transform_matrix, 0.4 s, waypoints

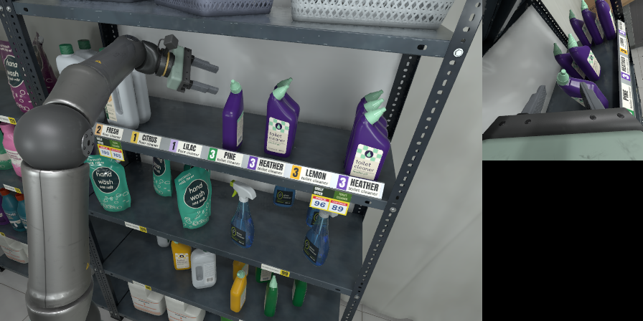R 597 -67 982, 56 -75 -36, -77 -31 -55, 62. Base. Camera -143 -398 1240, 80 26 -54, 33 -94 3
matrix: -0.297 -0.774 0.559 0.597 -0.585 -0.315 -0.748 -0.067 0.755 -0.549 -0.359 0.982; gripper: 0.062
base: 0.000 0.000 0.000

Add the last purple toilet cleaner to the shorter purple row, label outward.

matrix: -0.302 -0.777 0.552 0.636 -0.582 -0.308 -0.753 -0.118 0.755 -0.549 -0.359 0.957
